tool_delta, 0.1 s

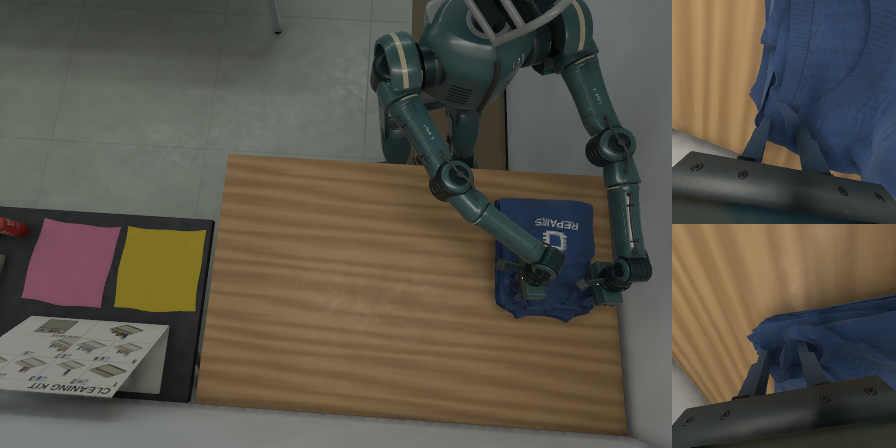R 504 1159 67, 5 97 -24, 8 24 97, 38. L 701 1174 55, 0 97 -23, 7 23 97, 38. Base. Camera 2018, -1 98 22, 100 1 0

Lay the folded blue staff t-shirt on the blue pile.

R500500500502499500500 L499500500502499500501 B500500500
